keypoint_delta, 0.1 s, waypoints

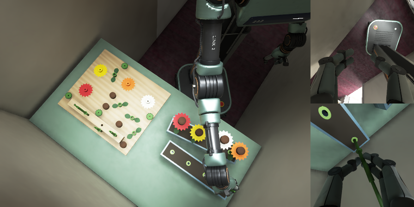R 314 1011 -112, 41 87 -29, 89 -30 35, 0, tips 0 -10 145, 12 10 147, -12 4 145. L 672 1180 561, 3 100 0, -99 3 -10, 39, tips 0 29 145, 12 -28 147, -12 -28 147. Base. Camera 1168, 1 97 25, 100 -1 0

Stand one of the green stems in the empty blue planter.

R500512501500501499500501499t500503499i500493497m500500500 L500500501496500497505500498t500501501i500500500m500500500 B500500500
